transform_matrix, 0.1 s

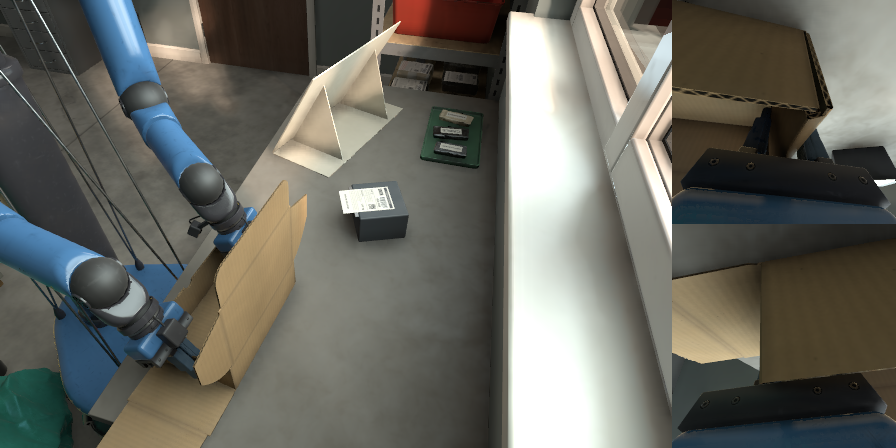R 562 -184 27, 54 9 -84, -17 99 0, 6. L 533 55 31, 41 12 -90, -15 99 6, 36. Base. Camera 939 -391 738, -34 62 -71, 88 48 0
right matrix: -0.825 -0.168 0.540 0.562 -0.141 0.986 0.090 -0.184 -0.547 -0.002 -0.837 0.027; gripper: 0.006
left matrix: -0.898 -0.150 0.413 0.533 -0.109 0.987 0.120 0.055 -0.426 0.063 -0.903 0.031; gripper: 0.036
base: 0.000 0.000 0.000

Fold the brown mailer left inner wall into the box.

right matrix: -0.821 -0.172 0.544 0.562 -0.143 0.985 0.096 -0.183 -0.553 0.002 -0.833 0.018; gripper: 0.000
left matrix: -0.899 -0.150 0.411 0.534 -0.109 0.987 0.121 0.055 -0.423 0.064 -0.904 0.031; gripper: 0.000
base: 0.000 0.000 -0.001
